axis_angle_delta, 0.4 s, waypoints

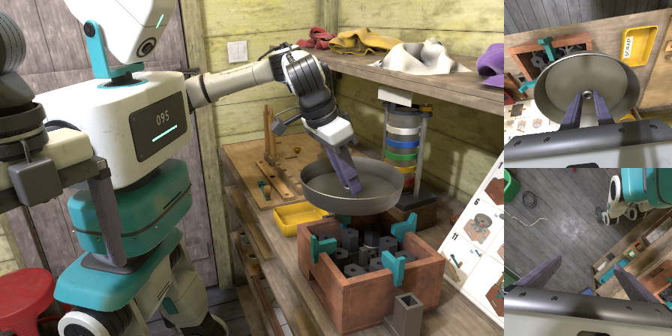R 241 -400 1137, 0 0 -100, 34 94 0, 128. L 523 87 1052, 33 22 -92, -55 84 1, 28. Base. Camera 557 -632 1403, -30 87 -40, 95 30 -7

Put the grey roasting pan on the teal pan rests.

right position: -0.1 0.0 0.0; rotation: 0.86 -0.51 0.06 0.1
left position: 3.1 -6.2 -1.6; rotation: -0.32 -0.83 -0.45 0.6; gripper: 1.6
base: 0.0 0.0 0.0
